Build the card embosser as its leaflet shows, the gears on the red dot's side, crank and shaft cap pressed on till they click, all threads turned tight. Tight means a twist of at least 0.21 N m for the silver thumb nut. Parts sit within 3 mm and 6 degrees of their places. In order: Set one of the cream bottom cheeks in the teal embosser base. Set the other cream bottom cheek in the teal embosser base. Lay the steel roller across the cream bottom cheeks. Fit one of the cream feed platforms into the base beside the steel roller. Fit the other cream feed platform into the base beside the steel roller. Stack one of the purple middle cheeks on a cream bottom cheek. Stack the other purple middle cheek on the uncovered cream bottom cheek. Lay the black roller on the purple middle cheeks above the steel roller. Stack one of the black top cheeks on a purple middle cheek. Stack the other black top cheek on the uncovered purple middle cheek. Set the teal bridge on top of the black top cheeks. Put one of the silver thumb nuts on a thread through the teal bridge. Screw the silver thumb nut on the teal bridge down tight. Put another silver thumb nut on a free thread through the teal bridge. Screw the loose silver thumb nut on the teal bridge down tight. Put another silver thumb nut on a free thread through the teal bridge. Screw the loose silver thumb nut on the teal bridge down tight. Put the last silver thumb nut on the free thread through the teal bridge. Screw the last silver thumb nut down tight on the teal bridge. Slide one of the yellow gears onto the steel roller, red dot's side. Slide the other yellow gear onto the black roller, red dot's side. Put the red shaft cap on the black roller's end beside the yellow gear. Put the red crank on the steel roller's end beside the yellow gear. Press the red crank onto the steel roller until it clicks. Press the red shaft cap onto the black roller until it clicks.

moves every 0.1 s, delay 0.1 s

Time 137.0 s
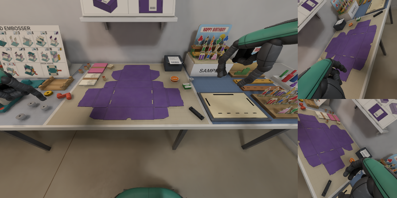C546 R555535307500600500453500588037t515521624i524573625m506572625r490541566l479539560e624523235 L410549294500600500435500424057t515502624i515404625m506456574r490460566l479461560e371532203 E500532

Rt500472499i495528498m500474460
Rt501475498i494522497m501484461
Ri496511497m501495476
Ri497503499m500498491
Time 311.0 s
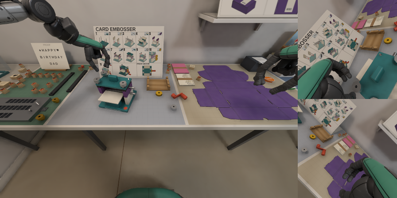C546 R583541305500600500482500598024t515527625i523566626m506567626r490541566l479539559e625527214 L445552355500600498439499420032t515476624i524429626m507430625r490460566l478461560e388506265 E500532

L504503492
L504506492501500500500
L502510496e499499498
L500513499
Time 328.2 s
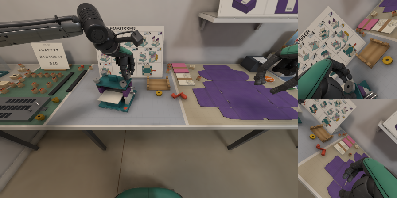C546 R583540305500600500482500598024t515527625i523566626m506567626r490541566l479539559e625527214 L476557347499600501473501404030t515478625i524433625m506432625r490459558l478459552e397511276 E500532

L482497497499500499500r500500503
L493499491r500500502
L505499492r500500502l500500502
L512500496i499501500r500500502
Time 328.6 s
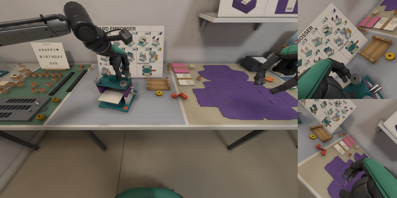C546 R583540305500600500482500598024t515527625i523566626m506567626r490541566l479539559e626527214 L470556346500600500473500404029t515475625i524431625m506432625r490460562l479461558e393513273 E500532

L516500497i500503500r500500502
L515500495i500505500r500500502
L515499494i500506500
L515500494i499507499
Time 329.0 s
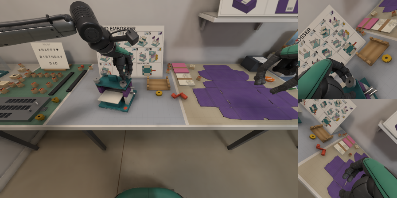C546 R583540305500600500482500598024t515527625i523566626m506567626r490541566l479539559e625527213 L474556344500600500473500404030t515475625i524428626m506431625r490460565l479461559e395512275 E500532

L514500492
L512500491i500501500m500505499e504495502
L509500504i500498500m500507498e508496505
L505500517e511498508
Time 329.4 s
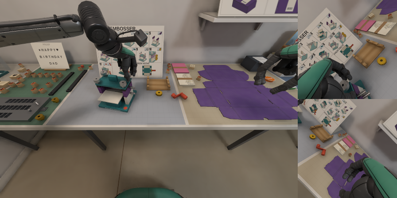C546 R583540305500600500482500598024t515527625i523566626m506567626r490541566l479539559e625527213 L479556342500600500473500404029t515475625i523434625m506427626r490460566l479461559e397511276 E500532

L498500518i500498500
L492500510m500499500
L488499503m500498501
L485499501
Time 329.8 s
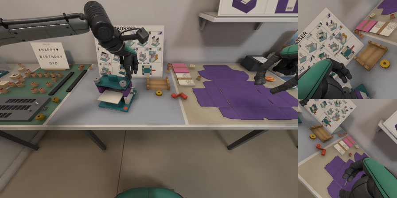C546 R583540305500600500482500598024t515527625i523566626m506567626r490541566l479539559e625527213 L479556347500600499472499404028t517475625i523432625m506433624r490460566l479461559e400511278 E500532

L485500504t495498499
L485500507t494497499
L484500503t494494499
L484500495t496492498
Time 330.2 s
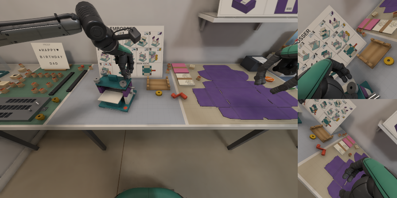C546 R583540305500600500482500598024t515527625i523566626m506567626r490541566l479539559e625527214 L474556349500600500472500404033t517480625i523432625m506432625r490460566l479461559e397512277 E500532

L490500488t499496499
L496499486t501500500
L505499491t502502501
L511500497
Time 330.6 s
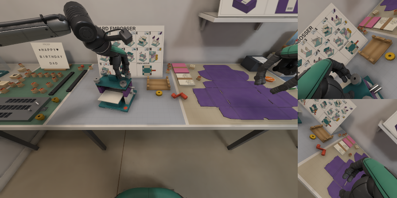C546 R583540305500600500482500598024t515527625i523566626m506567626r490541566l479539559e626527214 L470556345500600500472500404027t513473624i523431625m506432625r490460566l479461559e393513273 E500532

L516500498
L516500495i501504499
L516499494i501506499e508493505
L515499494
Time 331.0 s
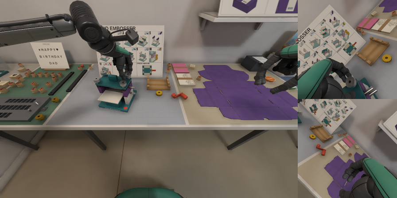C546 R583540305500600500482500598024t515527625i523566626m506567626r490541566l479539559e625526213 L474556344500600500473500404030t515475625i524428626m506431625r490460566l479461559e395512275 E500532

L514500492i500505499
L512500492i499500500m501505498
L508500504m501507498
L504500517i500498501m500507498
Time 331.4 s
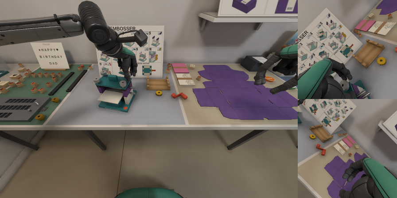C546 R583540305500600500482500598024t515527625i523566626m506567626r490541566l479539559e625527214 L480556342500600500473500404029t515475625i524434625m506427626r490460566l479461559e398511277 E500532

L498500518
L493500510m500499500
L488499503m500498501
L485499501
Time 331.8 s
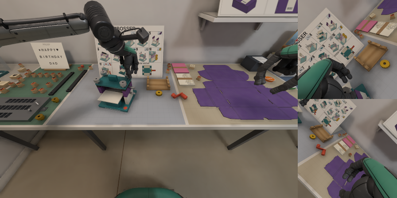C546 R583540305500600500482500598024t515527625i523566626m506567626r490541566l479539559e625527214 L480556347500600499472499404028t517475625i524432626m506434625r490460566l479461559e400511278 E500532

L484500504
L484501507t494497499
L484501503t494494499
L485500495t495492498
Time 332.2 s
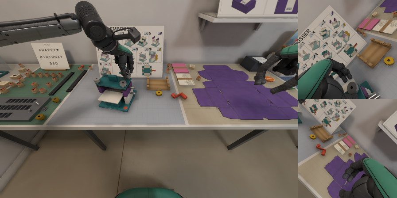C546 R583540305500600500482500598024t515527625i523566626m506567626r490541566l479539559e625527214 L474556349500600500472500404033t517480625i524432626m507432625r490460566l479461559e397513277 E500532

L490499488t500497499
L496499486t502500500e492498492
L505499491t502502501e499496498
L511500497e506495504
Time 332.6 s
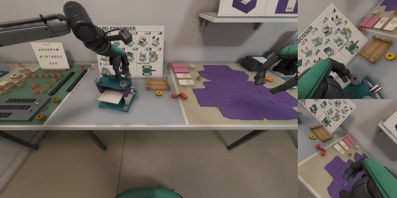C546 R583540305500600500482500598024t515527625i523566626m506567626r490541566l479539559e626527214 L470556345500600500473500404027t514473624i524431626m507432625r490460566l479461559e393513273 E500532

L516500498i500503499
L517499495
L516500493i500505499
L515500494i500506499
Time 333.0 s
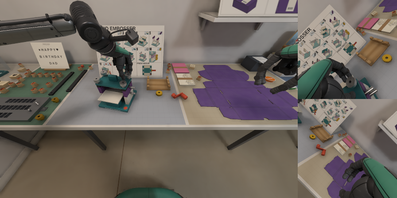C546 R583540305500600500482500598024t515527625i523566626m506567626r490541566l479539559e625526213 L474556344500600500473500404030t514475625i524428626m507431626r490460566l479461559e395511275 E500532

L514500492m500503499
L512499492i500501500m500506499
L508499504i500498500m500507498
L505499517m500508498
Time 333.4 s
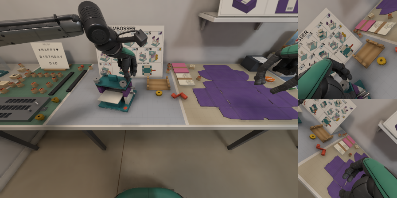C546 R583540305500600500482500598024t515527625i523566626m506567626r490541566l479539559e625527213 L479556342500600500473500404030t514475625i524434625m506427627r490460566l479461559e398511276 E500532

L498500518m500504498
L492500510m500499500
L487500503
L485500501
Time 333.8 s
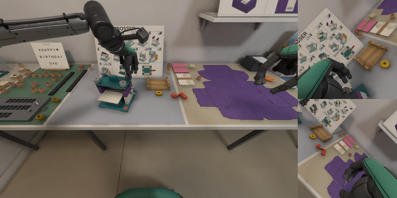C546 R583540305500600500482500598024t515527625i523566626m506567626r490541566l479539559e625527214 L479556347500600499472499404028t517475625i524432625m506434624r490460566l479461559e400512279 E500532

L485500504
L485500507t495497498m500499500
L484500503t494494498e492499493
L484500496
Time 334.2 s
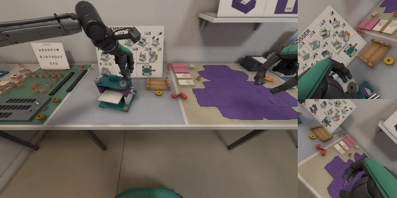C546 R583540305500600500482500598024t515527625i523566626m506567626r490541566l479539559e625527214 L474556349500600500472500404033t517480625i524432625m506432625r490460566l479461559e397513277 E500532

L490500494t499496499
Lt501500500
Lt502501501
hold
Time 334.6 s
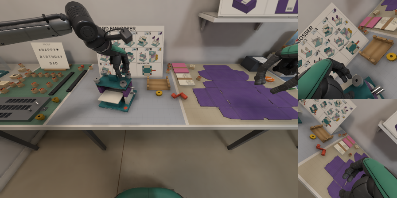C546 R583540305500600500482500598024t515527625i523566626m506567626r490541566l479539559e626527214 L470556348500600500472500404027t513473623i524432625m506432625r490460566l479461559e394513274 E500532

L500499499
L499499493
L500499489
L505500492
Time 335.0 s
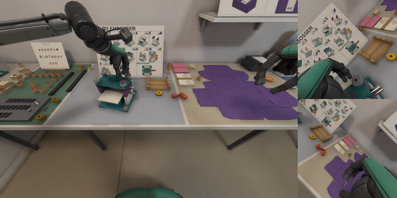C546 R583540305500600500482500598024t515527625i523566626m506567626r490541566l479539559e625527214 L470556347500600500472500404028t515474624i524432625m506432625r490460566l479461559e393513273 E500532

L512500497
L516500497i500503500
L516499495
L516499494i500506499
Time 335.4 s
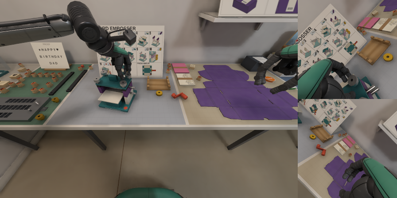C546 R583540305500600500482500598024t515527625i523566626m506567626r490541566l479539559e626527213 L473556345500600500473500404030t515474624i524428626m506432625r490460566l479461559e395512274 E500532

L515500494
L514500492i500505499m500503500
L511500492i500501500m500505499
L508500504i500498501m500507499e508496505
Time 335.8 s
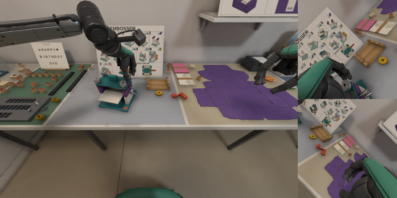C546 R583540305500600500482500598024t515527625i523566626m506567626r490541566l479539559e625527214 L479556343500600500473500404029t515475624i524434625m506427626r490460566l479461559e397512276 E500532

L505500517m500508498
L498500518i500498500
L492501510m500499500
L487500503
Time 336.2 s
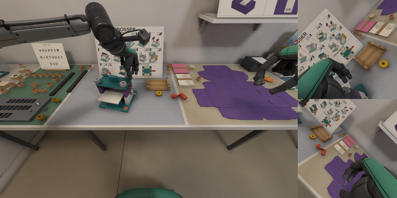C546 R583541305500600500482500598024t515527625i523566626m506567626r490541566l479539559e625527214 L480556347500600500472499404027t515475624i524432626m506434625r490460566l479461559e400511279 E500532

L485499501
L484500504
L485500507t494497499
L484500503t494495499
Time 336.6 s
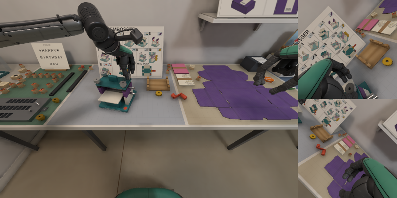C546 R583541305500600500482500598024t515527625i523566626m506567626r490541566l479539559e625527214 L475556348500600500472500404032t519479625i524432625m506432625r490460566l479461559e397513277 E500532

L484500495t495493498
L490500488t499496499
L497499486t502500500
L505499491
